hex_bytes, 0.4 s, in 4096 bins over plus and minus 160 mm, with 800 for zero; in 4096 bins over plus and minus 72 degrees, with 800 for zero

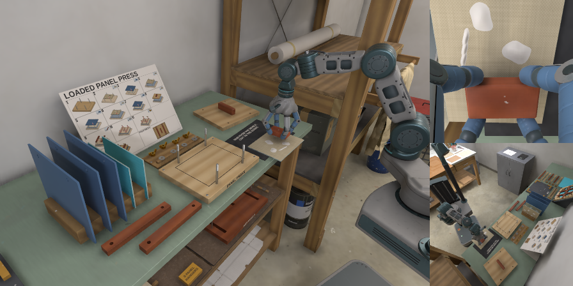R 284 615 1068, 1 100 1, -12 0 99, 62, tips 0 -40 156, 41 0 157, 0 41 157, -41 0 157. Base. Camera 666, 1 54 84, 100 -2 0

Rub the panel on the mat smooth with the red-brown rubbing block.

7116D593A7FD809814B54800800800800800800800800800800800800800800800
